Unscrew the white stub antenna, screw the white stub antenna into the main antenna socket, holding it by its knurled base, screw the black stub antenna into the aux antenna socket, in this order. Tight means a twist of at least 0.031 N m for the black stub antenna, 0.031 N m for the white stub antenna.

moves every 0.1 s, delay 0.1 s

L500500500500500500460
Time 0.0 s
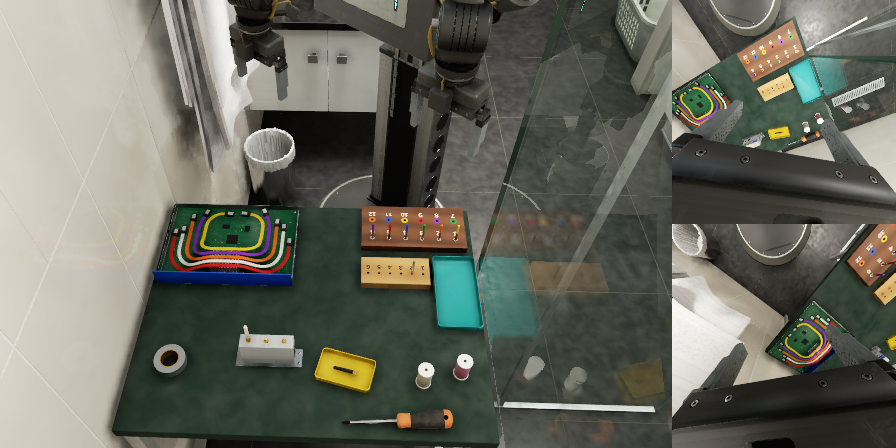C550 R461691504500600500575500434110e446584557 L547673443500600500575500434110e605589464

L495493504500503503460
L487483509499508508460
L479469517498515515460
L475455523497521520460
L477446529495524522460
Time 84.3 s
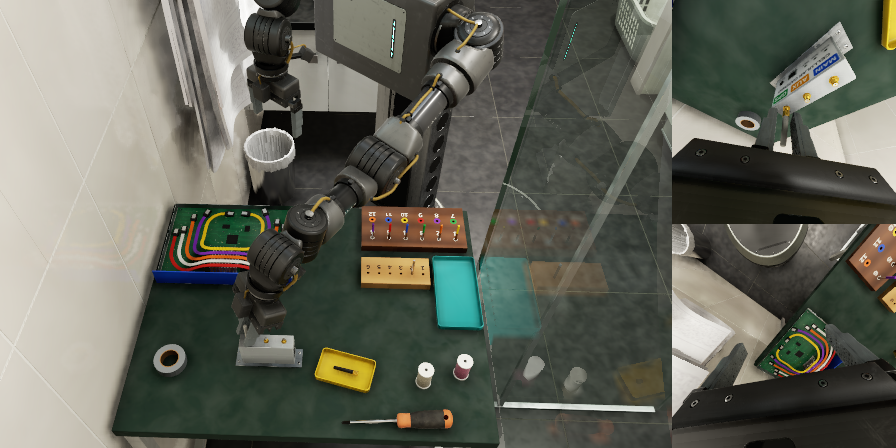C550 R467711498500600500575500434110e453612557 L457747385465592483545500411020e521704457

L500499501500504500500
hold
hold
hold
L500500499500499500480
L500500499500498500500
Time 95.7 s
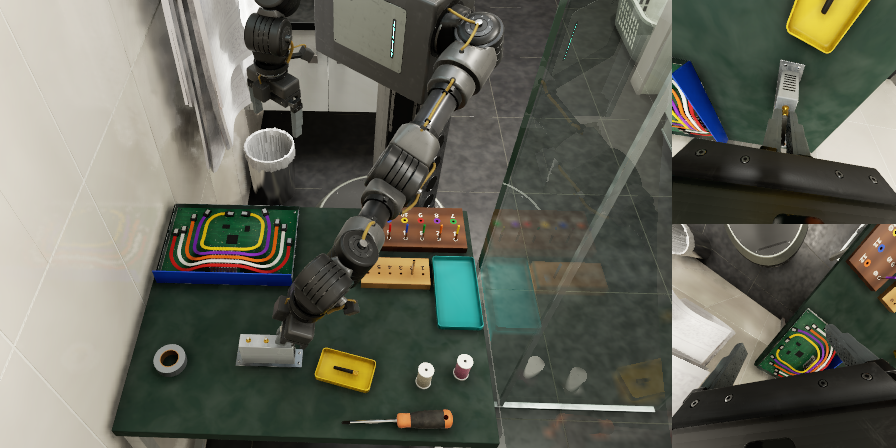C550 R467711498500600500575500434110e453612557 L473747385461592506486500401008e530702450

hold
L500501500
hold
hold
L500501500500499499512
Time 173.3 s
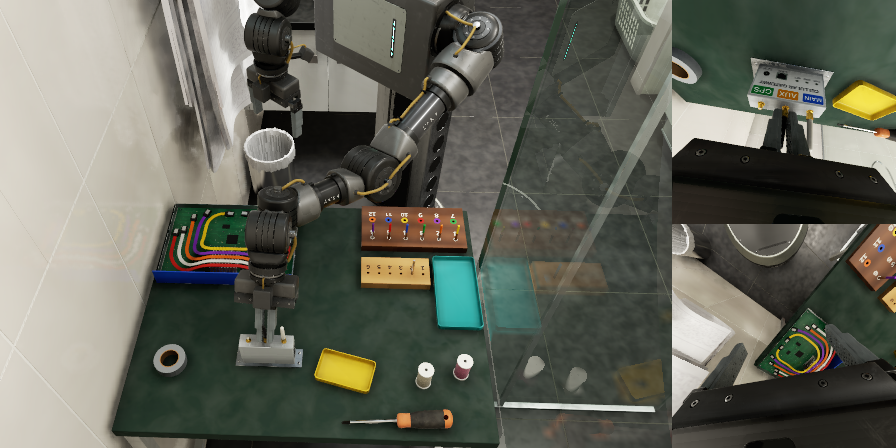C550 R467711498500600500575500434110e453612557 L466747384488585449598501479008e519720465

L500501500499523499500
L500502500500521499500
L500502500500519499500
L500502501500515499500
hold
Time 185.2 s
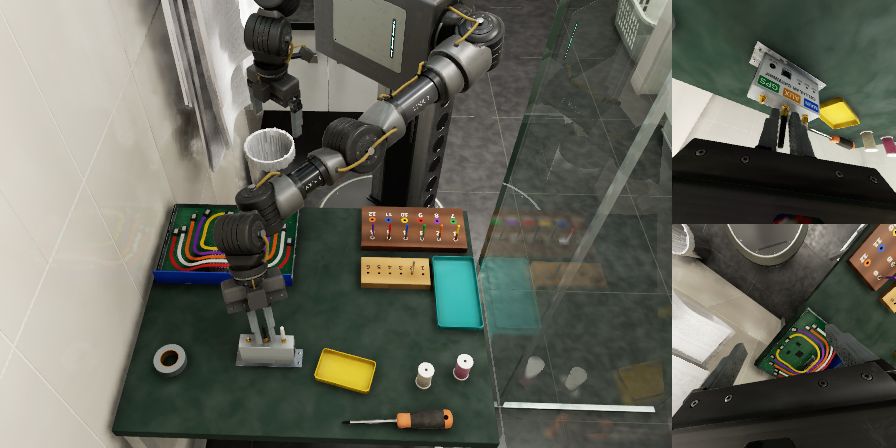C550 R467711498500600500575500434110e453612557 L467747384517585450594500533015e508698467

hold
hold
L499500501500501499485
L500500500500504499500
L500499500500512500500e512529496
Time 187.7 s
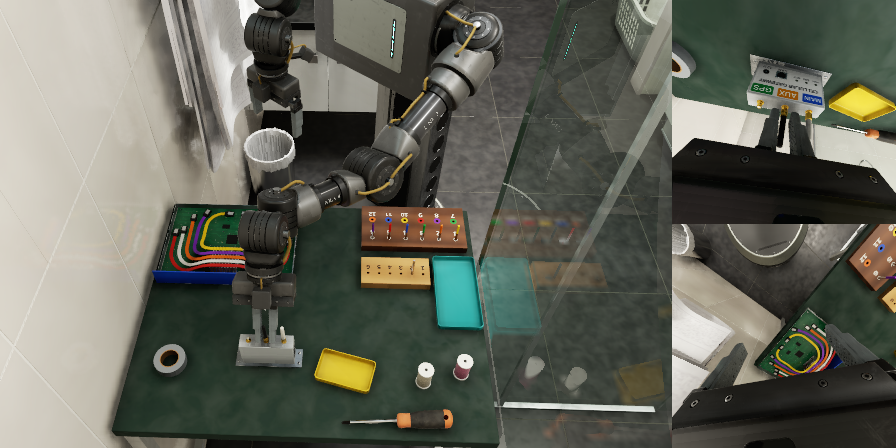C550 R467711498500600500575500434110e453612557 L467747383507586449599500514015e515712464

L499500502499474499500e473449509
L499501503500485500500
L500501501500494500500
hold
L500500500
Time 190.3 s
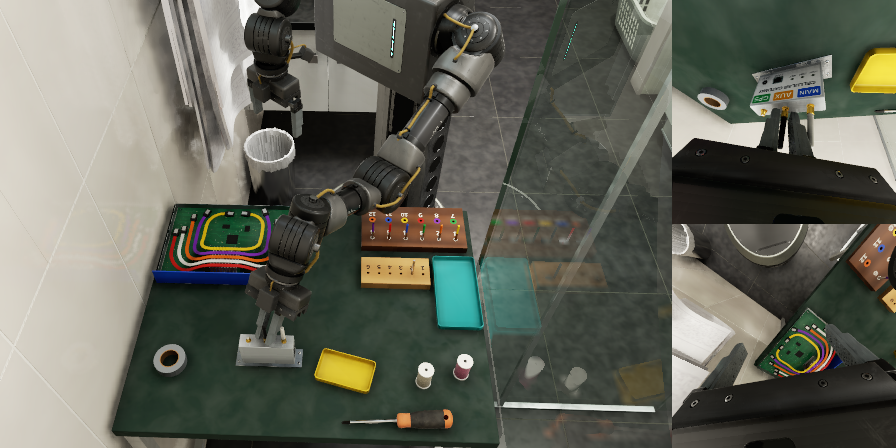C550 R467711498500600500575500434110e453612557 L466747384473585456586500448018e523726466

L502498499500471500500
L502499500500466499500
L502498500500464499500
L502498500500464500500
L501499501500468500500
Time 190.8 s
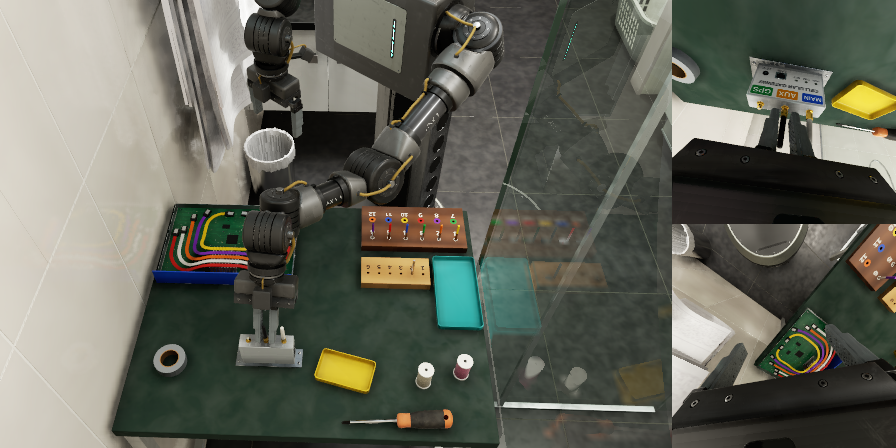C550 R467711498500600500575500434110e453612557 L467747383501586448600500502015e514711465

L499501502500474500500
L499501502500485500500
L500501501500494500500
hold
hold
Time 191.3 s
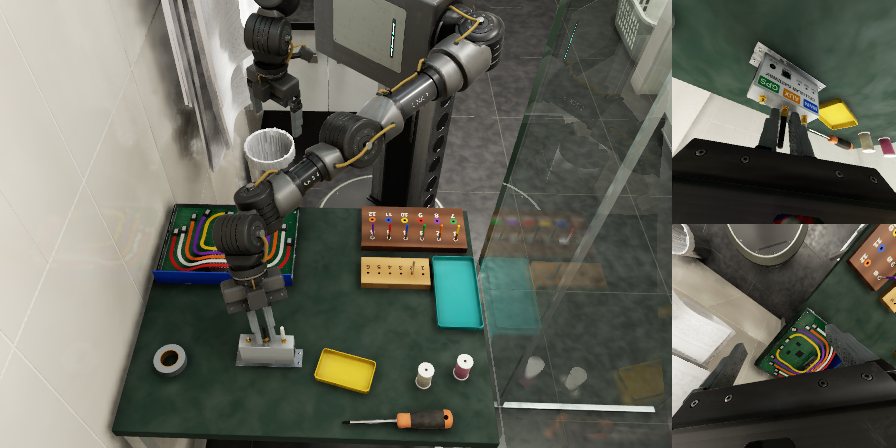C550 R467711498500600500575500434110e453612557 L467747384517585451594500533015e507695467

hold
L500500501
L500500501500500500485
L500500500500501500500e503507499
L500499500500504500500e505514498
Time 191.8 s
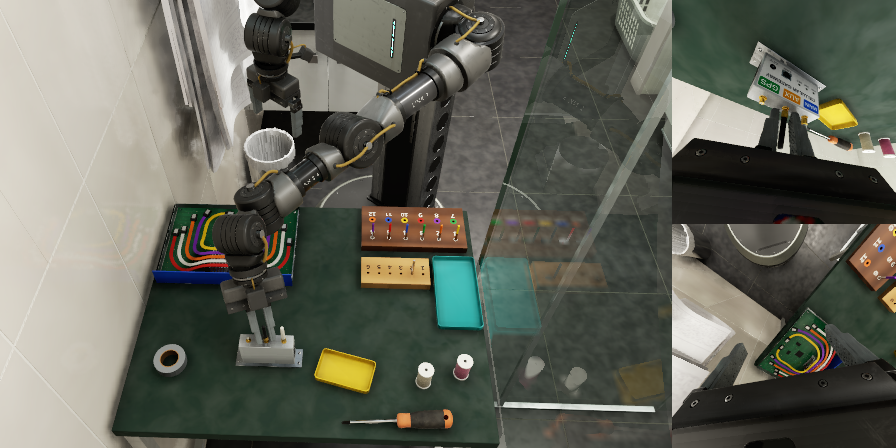C550 R467711498500600500575500434110e453612557 L467747384517585451595500532015e508697467

L500499500500512500500e512531496
L500499500500522500500
L500499499500531500500
L500499499499535500500
L500499499499537500500
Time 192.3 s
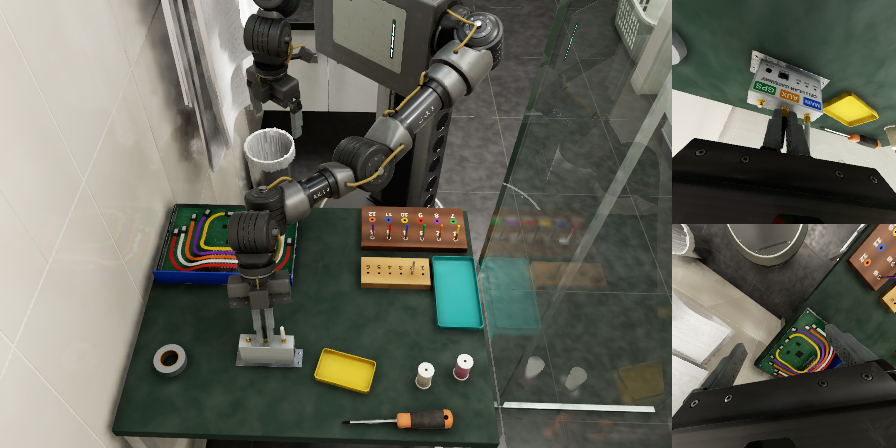C550 R467711498500600500575500434110e453612557 L466747384495586449600501492008e519717464

L500500499499535500500
L499500500499531500500
L499500500498526499500
L499500500499516499500
hold
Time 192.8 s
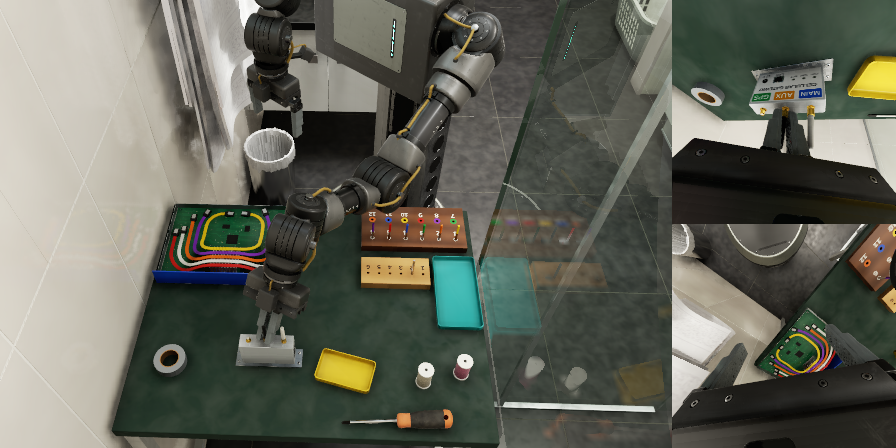C550 R468711498500600500575500434110e453612557 L466747384471585456584501446008e524727466

hold
hold
L500500500500499500510
L500500500500496500507
L500499500500487500500
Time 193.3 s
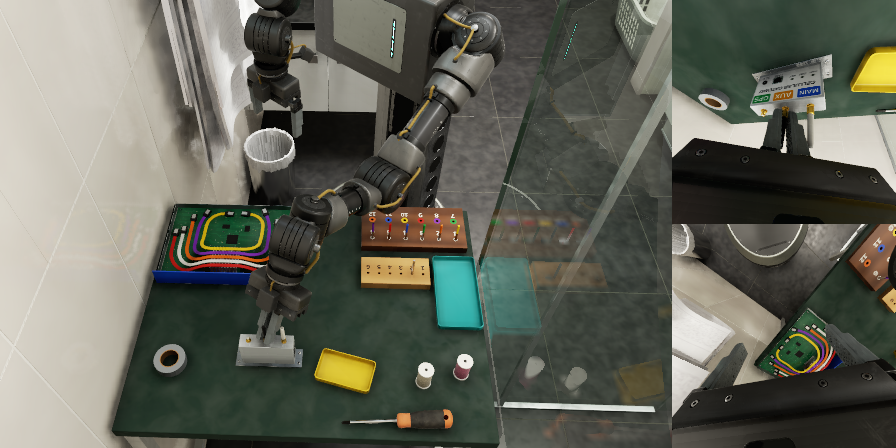C550 R467711498500600500575500434110e453612557 L466747384471585457584501446008e524727466

L501499499500478500500
L502498499500471499500
L502499499500467499500
L502498500500464500500
L502499501500464500500
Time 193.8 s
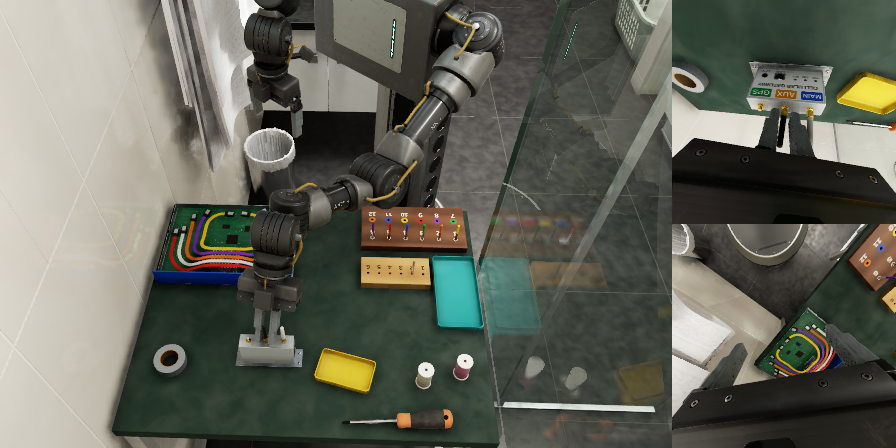C550 R467711498500600500575500434110e453612557 L466747384494586449599500488015e518716464

L501499501500468499500
L499500501499474499500e475450508
L499501502500485500500
L500501501500494501500
hold
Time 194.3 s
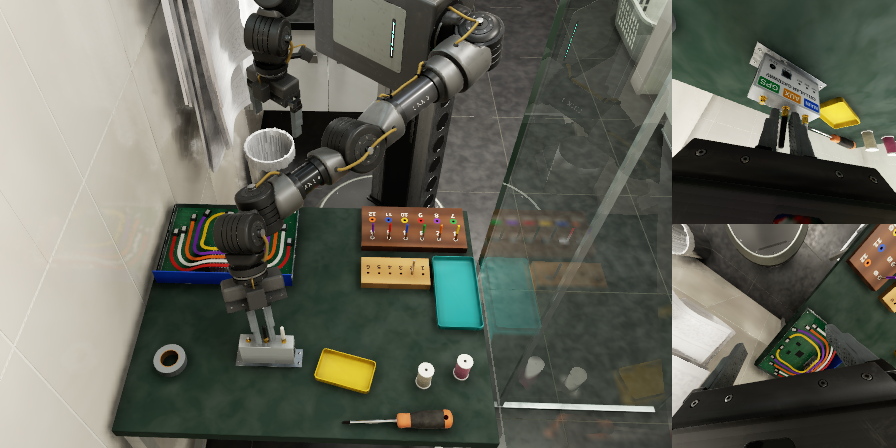C550 R467711498500600500575500434110e453612557 L467747384517585451595500532015e508698467

hold
hold
L500500501
L500500500500500500485
hold
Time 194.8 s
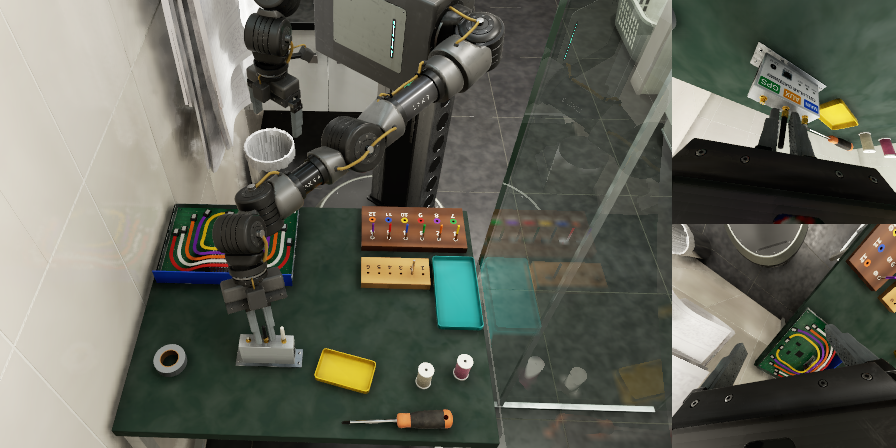C550 R467711498500600500575500434110e453612557 L467747384517585451595500532015e508698467

L500500500500503500500
L500499500500513500500
L500499500500523500500
L500499500500530500500
L500499500500535500500
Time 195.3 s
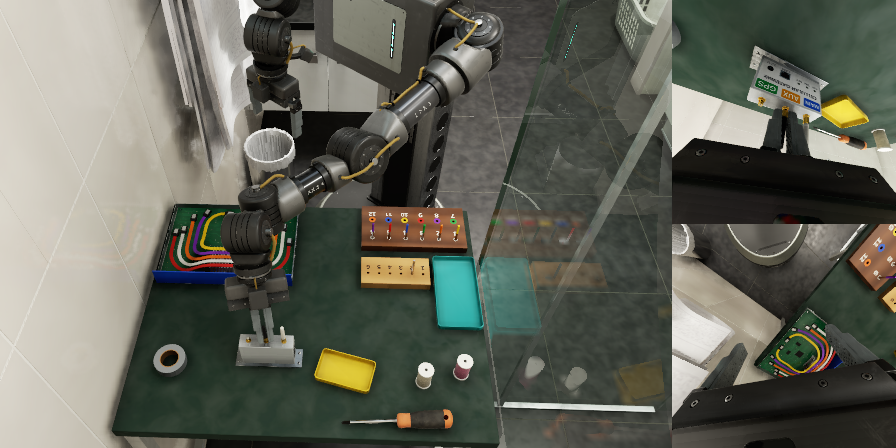C550 R467712498500600500575500434110e453612557 L466747384505586449599500511008e515712465

L500499500499536500500
L500500500499535499500
L500500500499531499500
L499500501499526499500
L499500501499516499500
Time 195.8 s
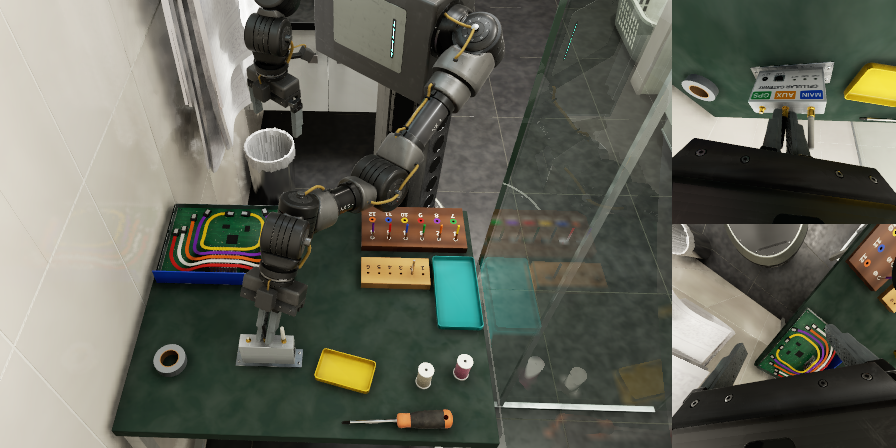C550 R467711498500600500575500434110e453612557 L466747384475585455588501453008e523727466

hold
hold
hold
L500500500500499500510
L500500500500496500507
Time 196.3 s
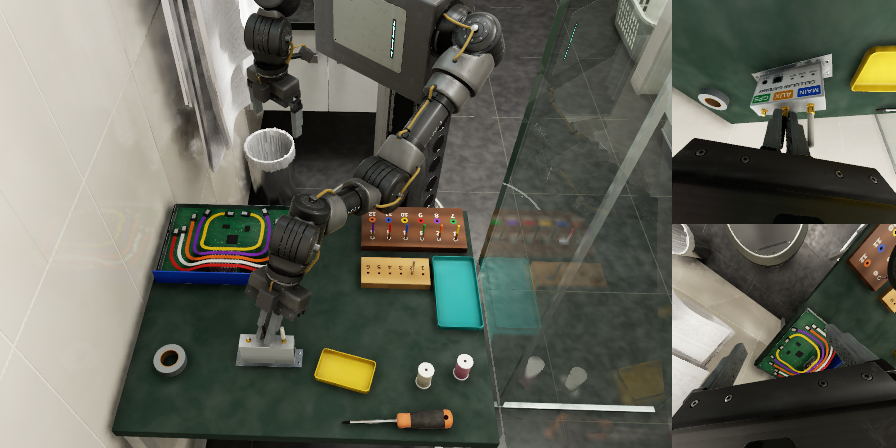C550 R467711498500600500575500434110e453612557 L466747384471585456583500445008e523727466

L501499500500487500500
L502498499500478500500
L502498499500471500500
L502499499500467500500
L502498500500464499500
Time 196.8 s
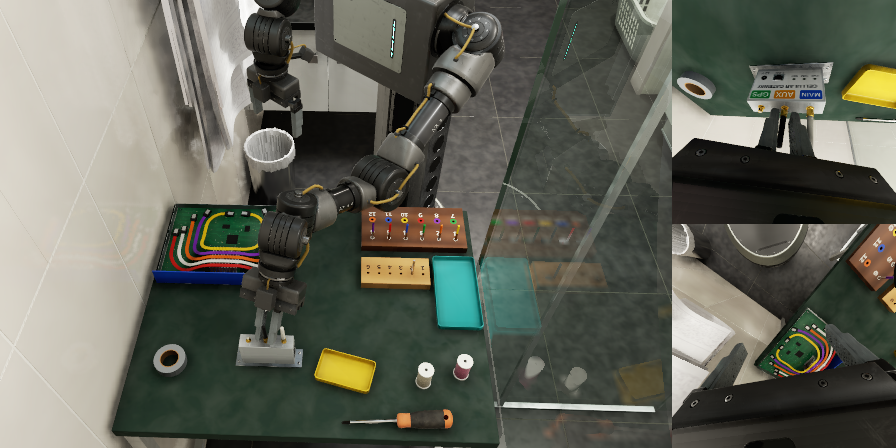C550 R467711498500600500575500434110e453612557 L466747384487585449597500476015e520720464

L502498501500464499500
L501499501500468500500
L499501502500474500500e475448508
L499502502500484500500
hold
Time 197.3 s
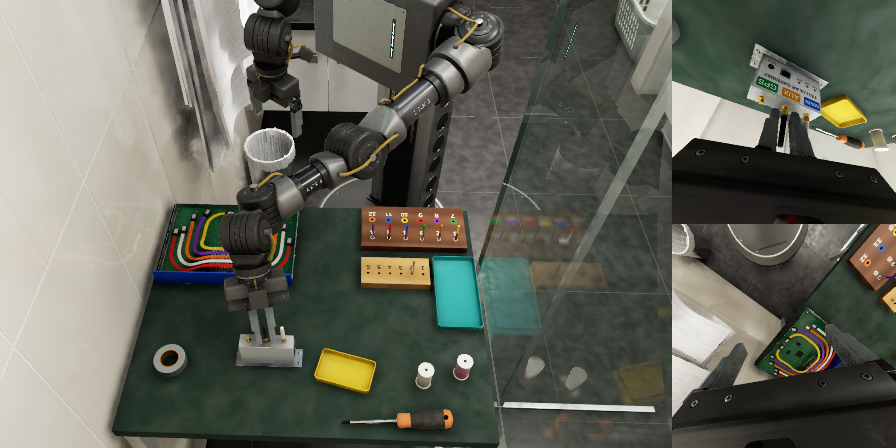C550 R467711498500600500575500434110e453612557 L466747384516585450595500530015e508697467

hold
hold
L500500500
hold
hold
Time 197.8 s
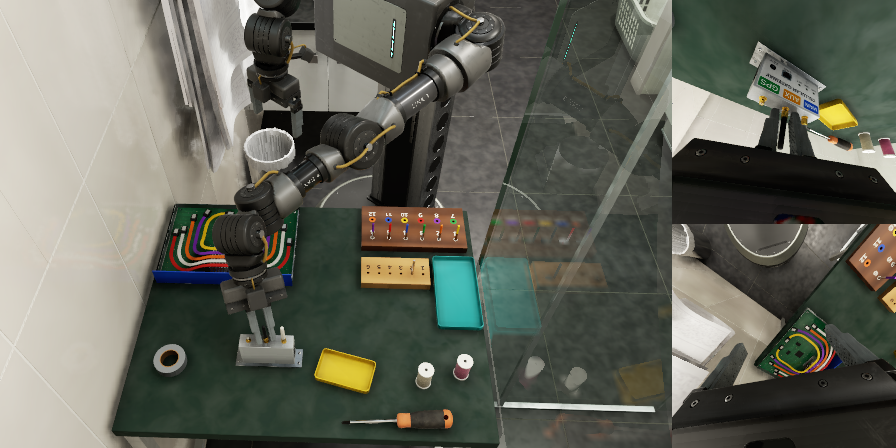C550 R467711498500600500575500434110e453612557 L467747384517585450595500533015e508697467

L500500500500501500485
L500499500500503500500e504511498
L500499500500512500500e512530496
L500499500500522500500e523547492
L500499500500531500500
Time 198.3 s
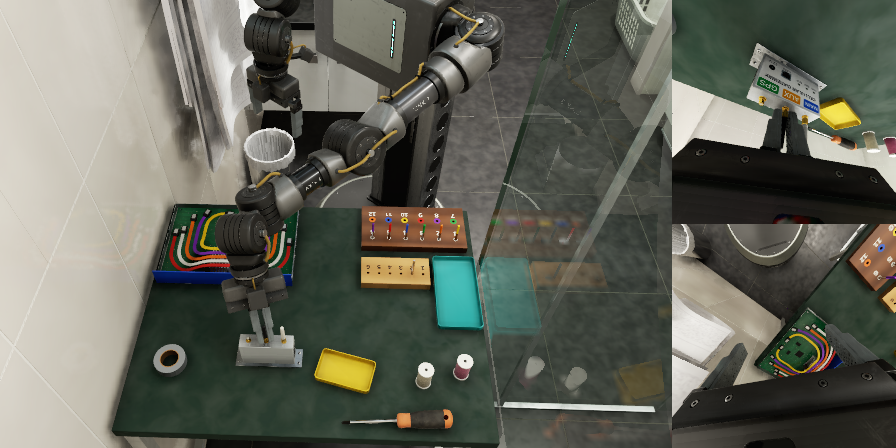C550 R467711498500600500575500434110e453612557 L466747384511585449598500521008e513708465

L500499499500535500500
L500499499500536500500
L500500500499535500500
L500500500499531499500
L499500501499526499500
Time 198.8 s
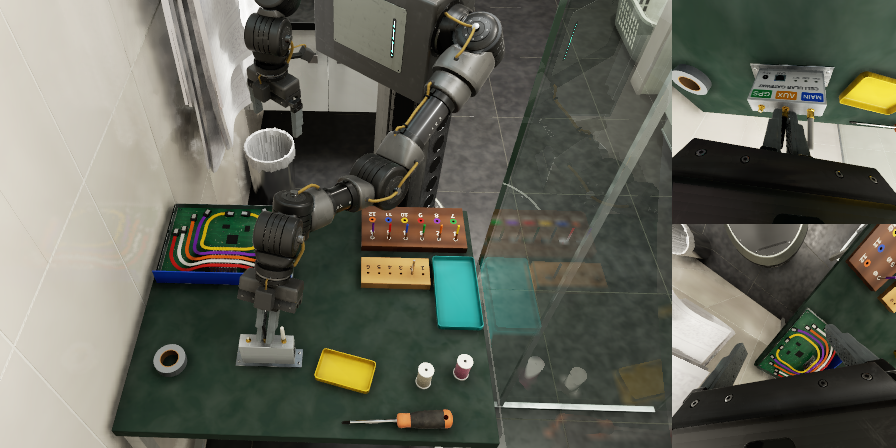C550 R467711498500600500575500434110e453612557 L466747384479586453592501461008e524726465

L499500501499516499500
hold
L500500500
hold
hold
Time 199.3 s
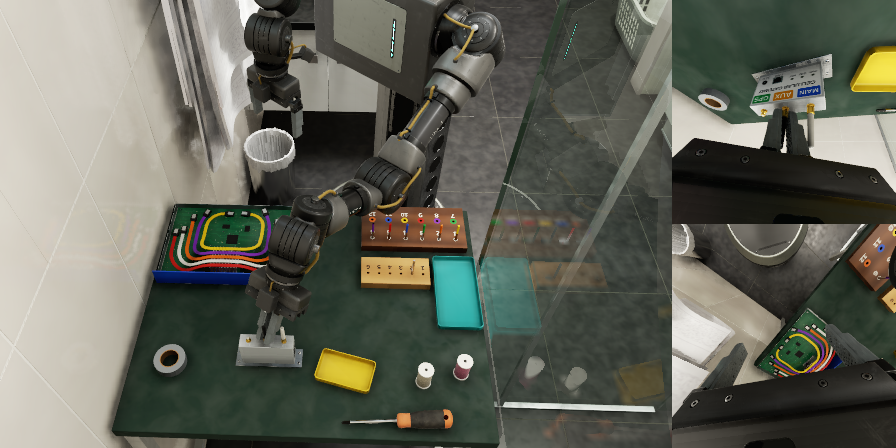C550 R467711498500600500575500434110e453612557 L466747384471585457583500445008e524727466

L500500500500499500510
L500500500500496500507
L501499500500487500500
L501499499500478500500
L501498499500471500500
L502498499500466500500
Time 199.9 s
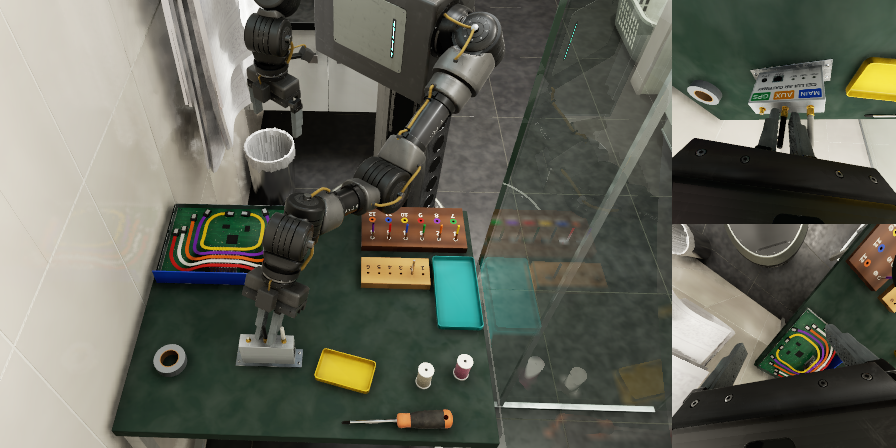C550 R467711498500600500575500434110e453612557 L466747384481586452593500464015e523723464

L502498500500464499500
L502499501500464499500
L501499501500468500500
L500501502500474500500e475450509
L500501502500485500500
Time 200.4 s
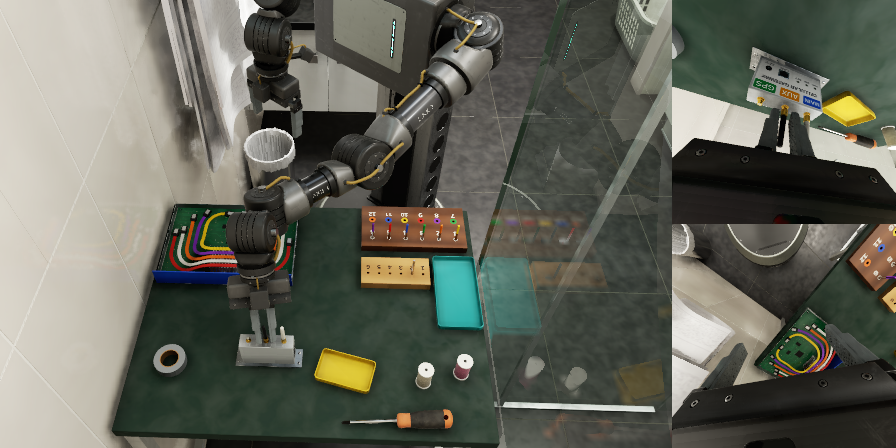C550 R467711498500600500575500434110e453612557 L467747384512586450597500524015e509700466

L500501501
L500501500500499500500
hold
hold
hold
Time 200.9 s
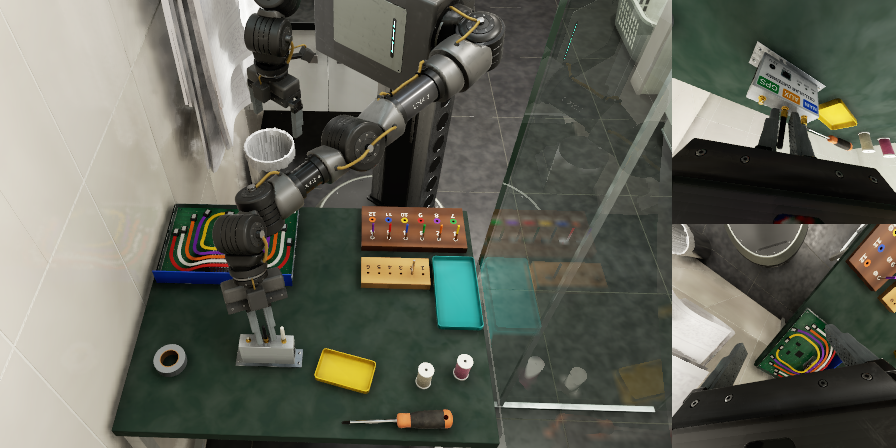C550 R467711498500600500575500434110e453612557 L467747384517585451595500533015e508697467

hold
L500500500500501500485
L500500499500503500500
L500499500500512500500
L501499500500522500500
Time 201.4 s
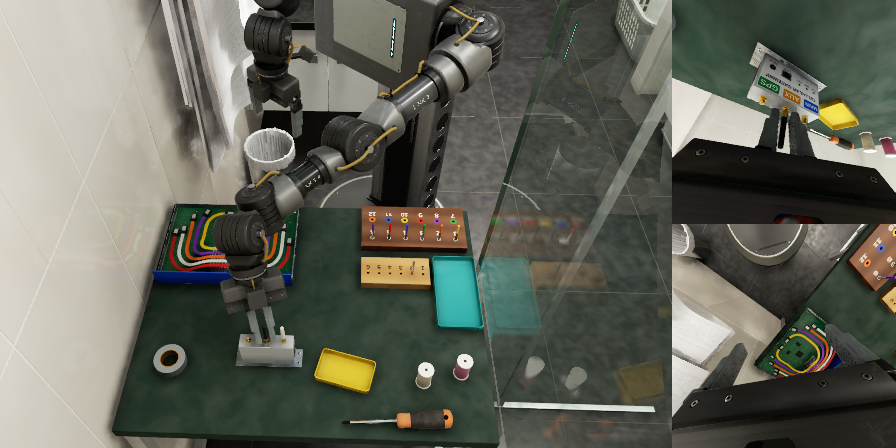C550 R467711498500600500575500434110e453612557 L467747384515585450596500529009e509701467

L500499500500531500500
L500499499500535500500
L500500500500537500500
L500500500499536500500
L500500500499531499500
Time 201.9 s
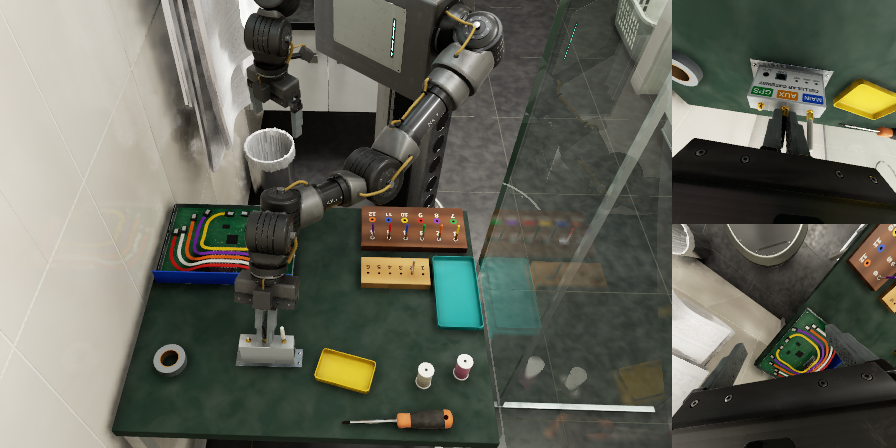C550 R467711498500600500575500434110e453612557 L466747384485586451596501472008e522723465

L499500501499526499500
L500501501499516499500
hold
hold
hold
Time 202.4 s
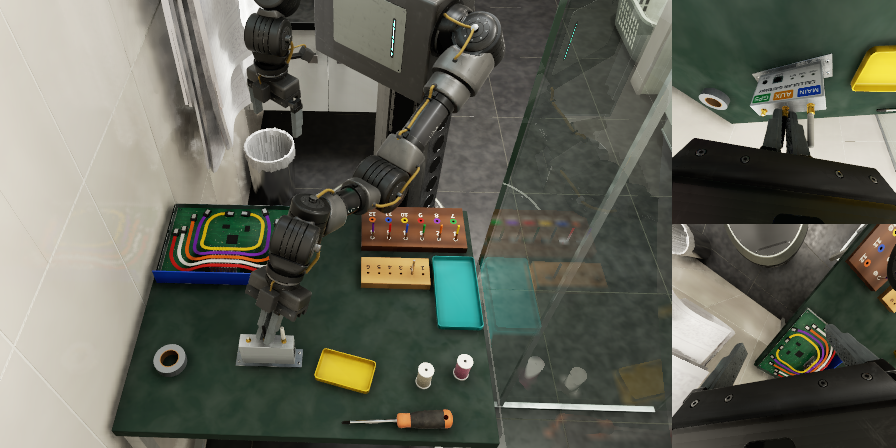C550 R467711498500600500575500434110e453612557 L466747384471585456583500444008e523727466

L500500500500498500510
L500500500500495500507
L501500500500488499500
L501499500500479500500
L501498499500471500500
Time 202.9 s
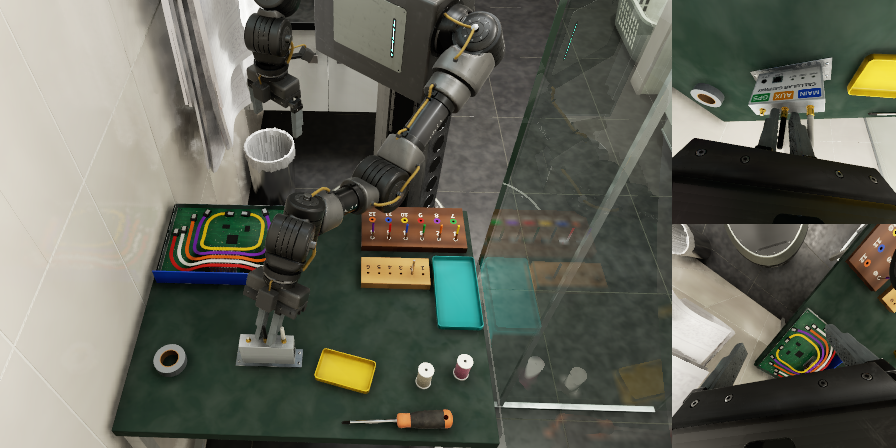C550 R467711498500600500575500434110e453612557 L466747384479585452591500459015e523725465

L502499499501466500500
L502498500500464500500
L502498501500465500500
L501499501500468499500e470447508
L500500501500473499500
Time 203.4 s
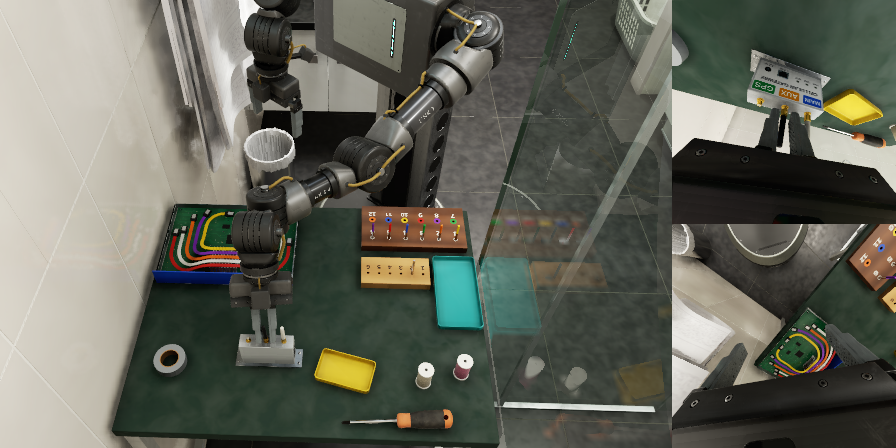C550 R467711498500600500575500434110e453612557 L467747384510585449598500519015e511705466

L500501502500484500500
hold
hold
hold
hold
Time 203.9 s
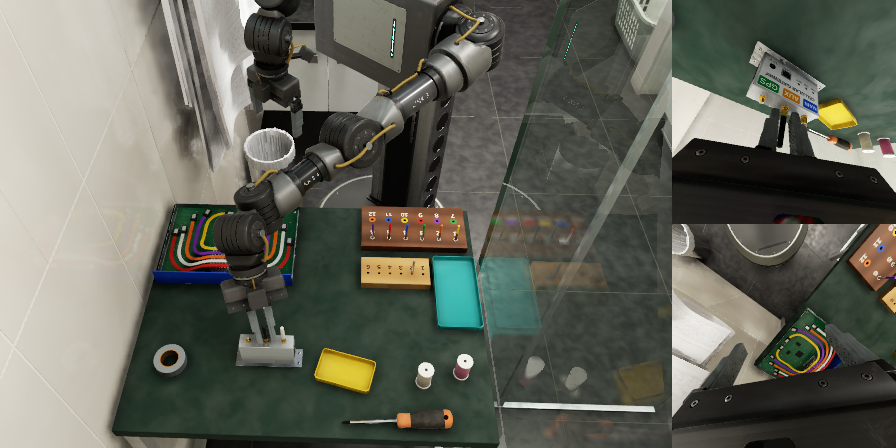C550 R467711498500600500575500434110e453612557 L467747384517585451595500532015e507696467

hold
hold
hold
L499500500
hold
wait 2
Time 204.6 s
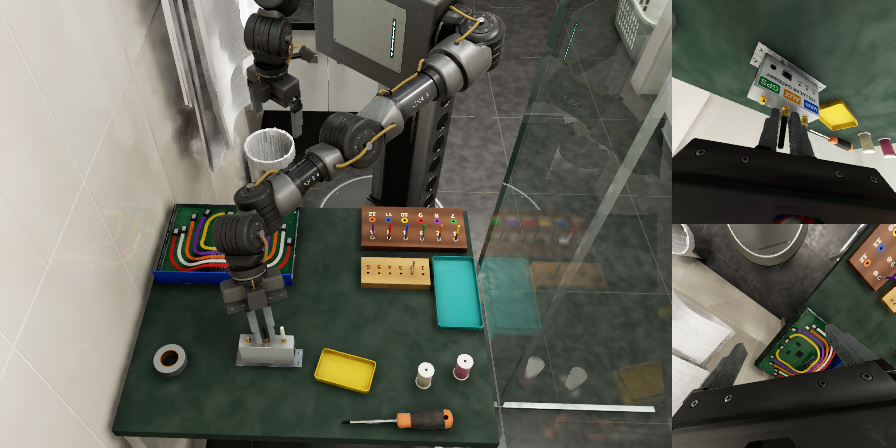C550 R467711498500600500575500434110e453612557 L466747384517585451595500532015e507696467

L500500500500501500485e503507499
L500500500500503500500e505514498
L501500500500512500500e512531496
L501500500500522500500e523547492
L500500499500531500500
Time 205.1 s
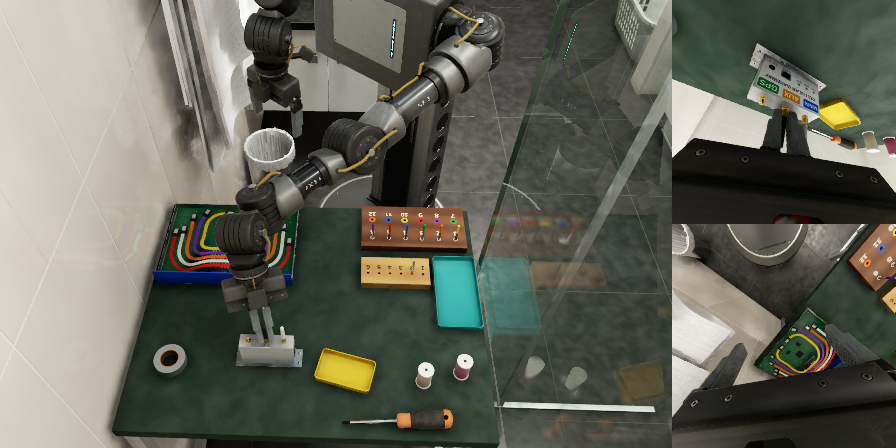C550 R467711498500600500575500434110e453612557 L466747384511586450598500521008e513708465

L500499499499535500500
L500500499499536500500
L500500499499536500500
L499501500499532499500
L499501500499526499500
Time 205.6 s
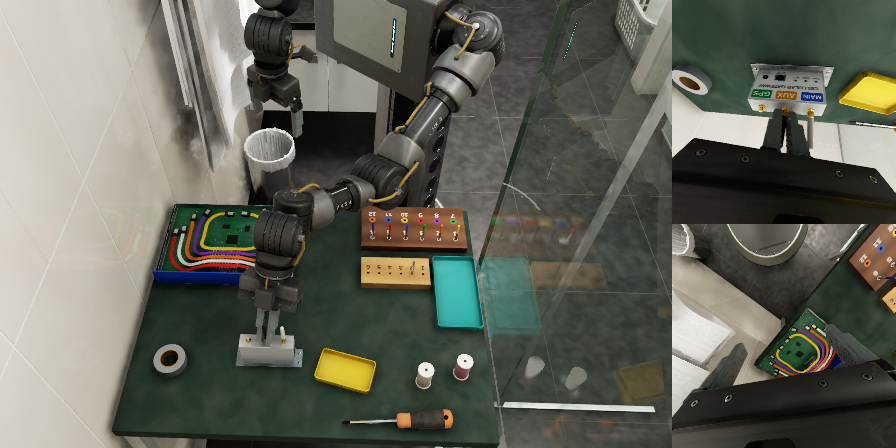C550 R467711498500600500575500434110e453612557 L466747384479585453592501461008e524726465

L499501500499515499500
L499501500499506499500
hold
hold
L500501500500498500510
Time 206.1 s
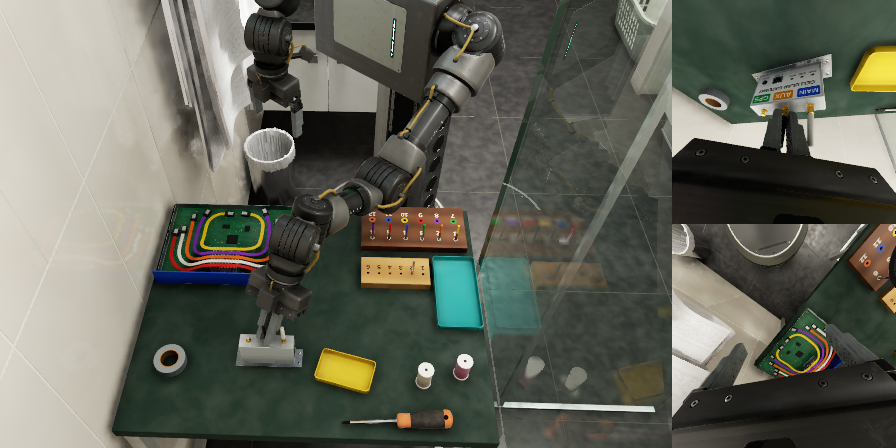C550 R467711498500600500575500434110e453612557 L466747384471585457583500444008e524727466

L500500500500495500507
L500500499500487500500
L501499499500479500500
L501498499500471500500
L502498499500467500500
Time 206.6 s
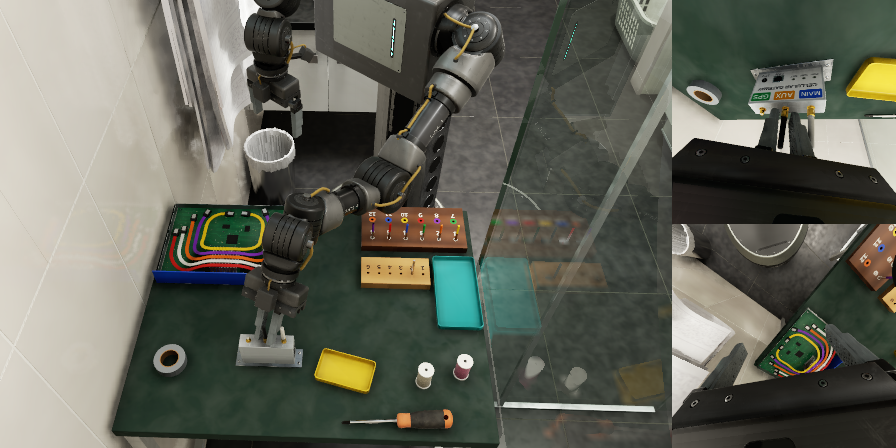C550 R467711498500600500575500434110e453612557 L466747384481585451593500465015e523723464

L502498500500465500500
L502499501500464500500
L501499501500467499500
L500500502500474499500e473448509
L499501502500485500500
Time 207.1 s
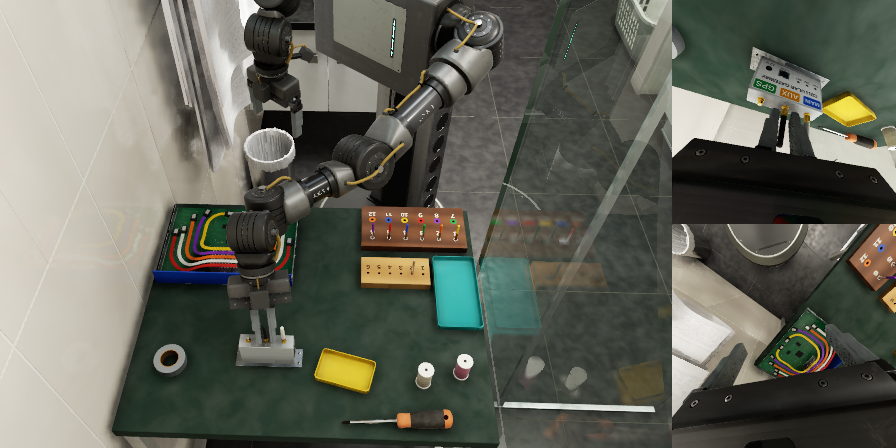C550 R467711498500600500575500434110e453612557 L467747384513585449597500524015e509700467

L500501501
hold
hold
L500500500500500500500
hold
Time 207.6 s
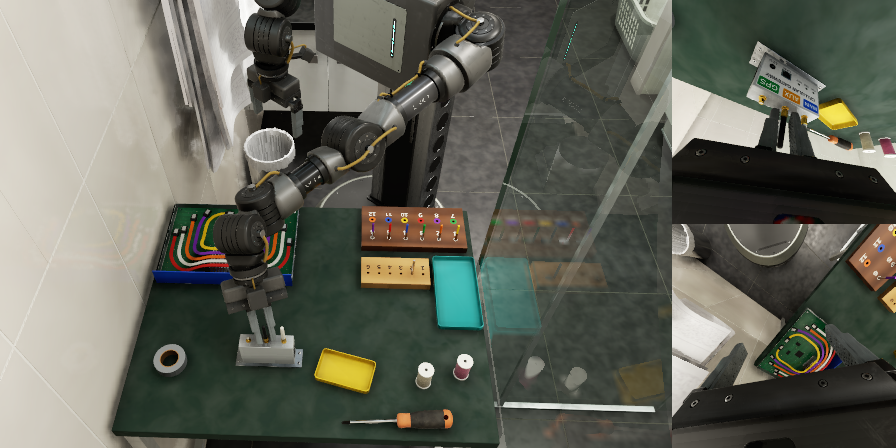C550 R467711498500600500575500434110e453612557 L467747384517585451595500532015e508698467

hold
L500500500500501500485
L499500500500503500500
L500500500500512500500
L500499500500522500500
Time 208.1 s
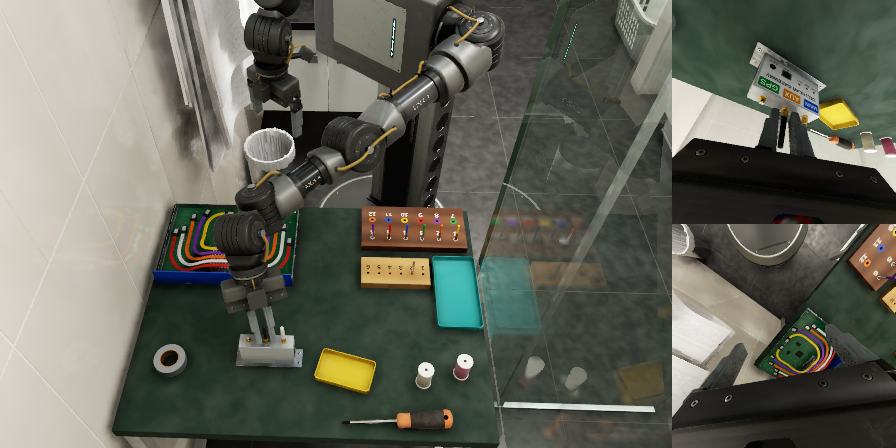C550 R467711498500600500575500434110e453612557 L467747384515585450596500529009e510702467

L500499500500530500500
L500499499500535500500
L500500499500536500500
L500500500499535500500
L499500500499532499500
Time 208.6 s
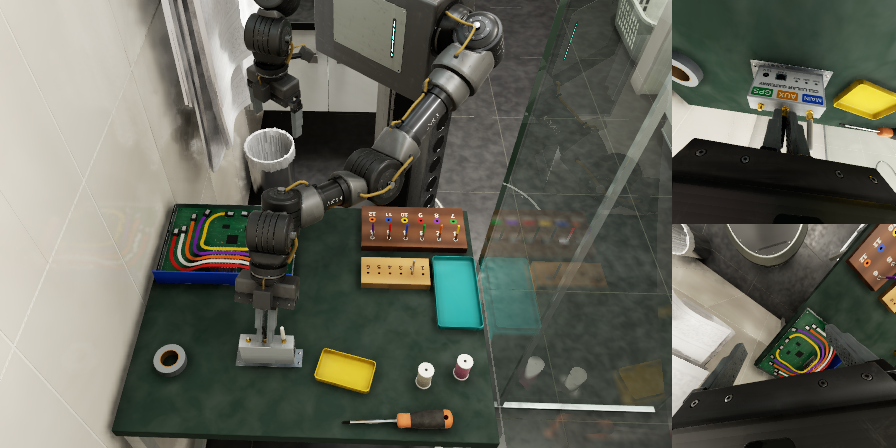C550 R467711498500600500575500434110e453612557 L466747384485586451596501473008e522724465

L499500500499526499500
L499501500499516499500
hold
hold
hold
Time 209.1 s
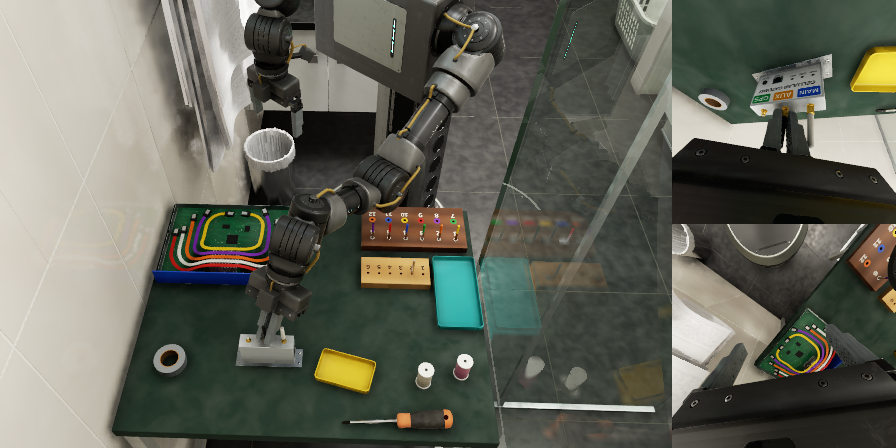C550 R467711498500600500575500434110e453612557 L466747384471585457583500445008e523727466

L500500500500498500510
L500500500500496500507
L500500500500488500500
L501499499500479500500
L501498499500471500500
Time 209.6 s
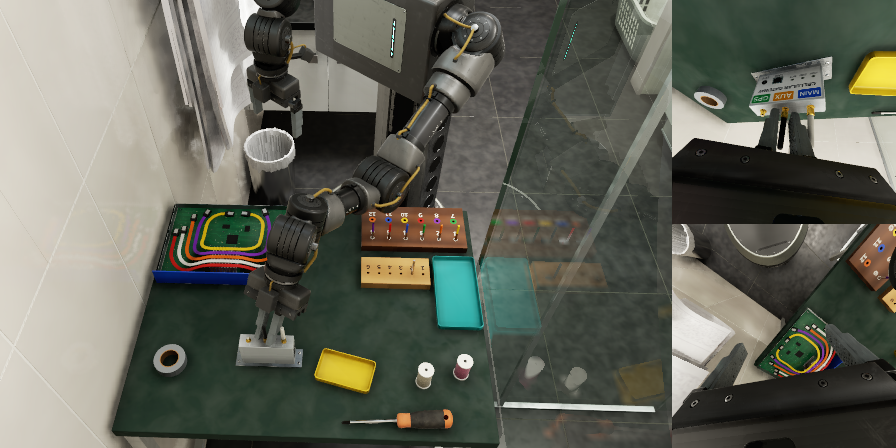C550 R467711498500600500575500434110e453612557 L466747384476585454589500455015e523725465

L502498499500466500500
L502498500500464500500
L503498501500464499500
L501499501500468499500
L499500502500474500500e476449507
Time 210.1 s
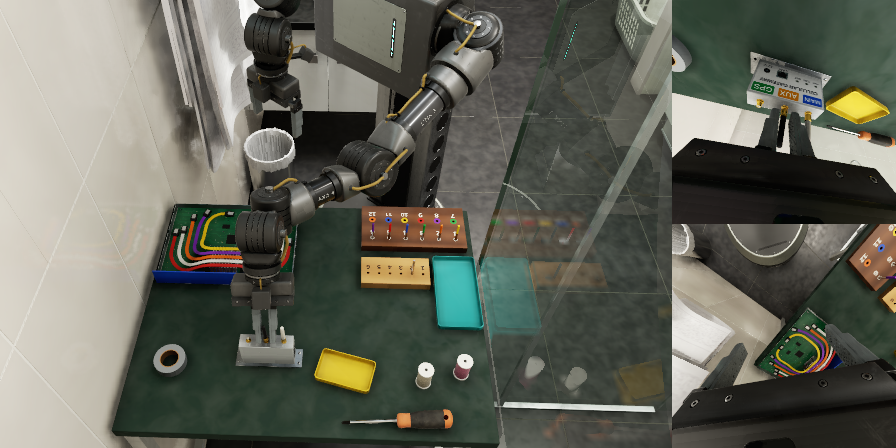C550 R467711498500600500575500434110e453612557 L467747384508585449599500514015e511704466

L499501502500485500500
L500501501500494500500
L500501500
hold
hold
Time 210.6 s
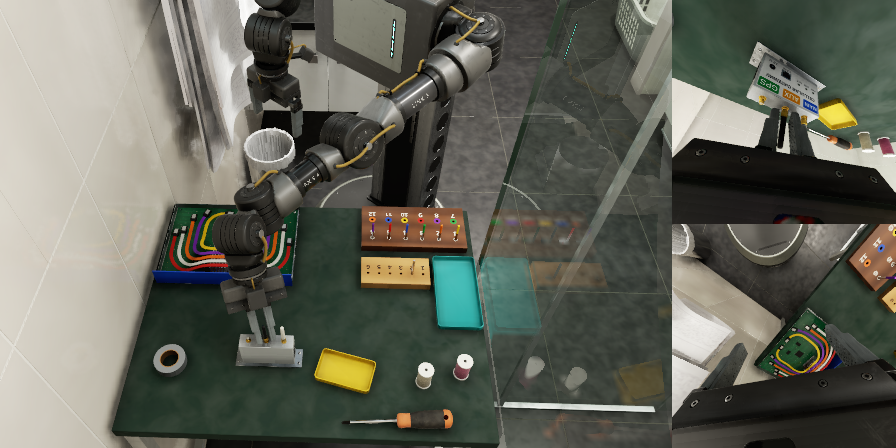C550 R467711498500600500575500434110e453612557 L467747384517585451595500533015e508696467

L499500500500501500485
L500500500500503500500e505512498
L500500500500512500500e512531496
L500500500500522500500
L500500499500531501500e531554491
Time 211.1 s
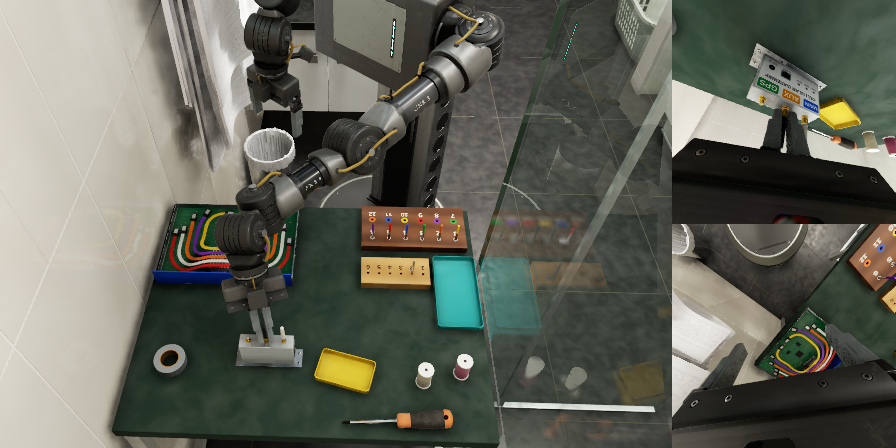C550 R467711498500600500575500434110e453612557 L466747384512585449598500522008e512707466

L500500499500535501500
L500500499499537500500
L500500499499536499500
L499501500499531499500
L499501500499526499500
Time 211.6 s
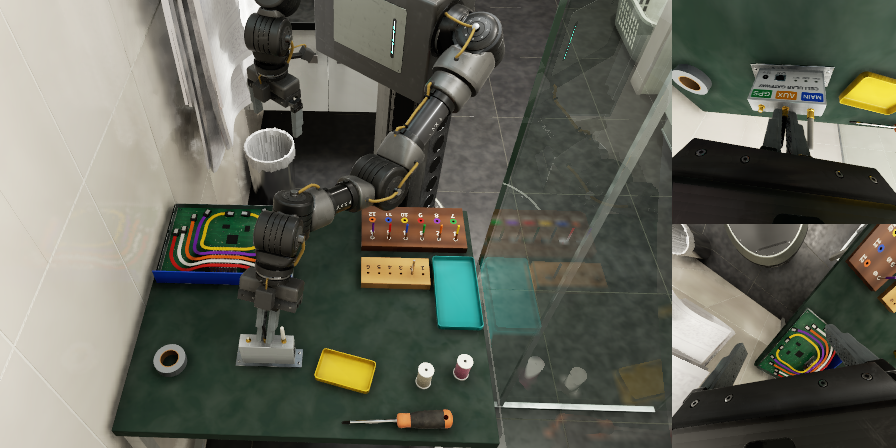C550 R467711498500600500575500434110e453612557 L466747384479586453592501461008e524726465

L499501500499516499500
hold
hold
L500501500499499500510
L500500500500496500507
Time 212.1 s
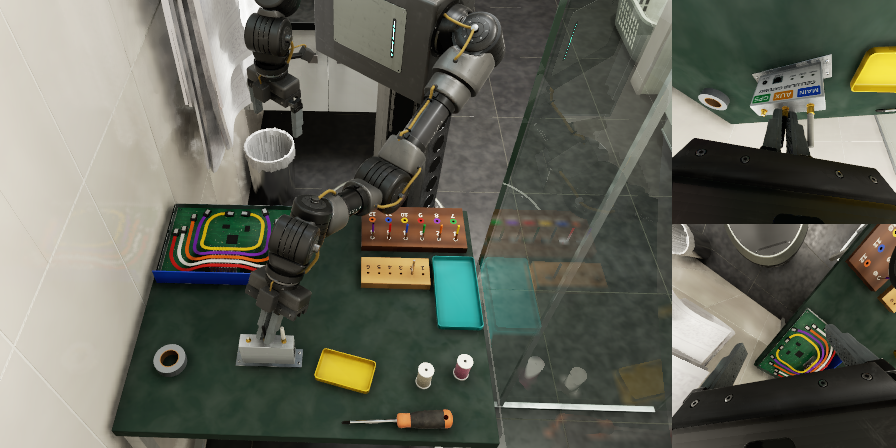C550 R467711498500600500575500434110e453612557 L466747384471585457584500445008e524727466

L500500500500487500500
L501499499500478500500
L501499499500471500500
L502498499500466500500
L502498500500464500500
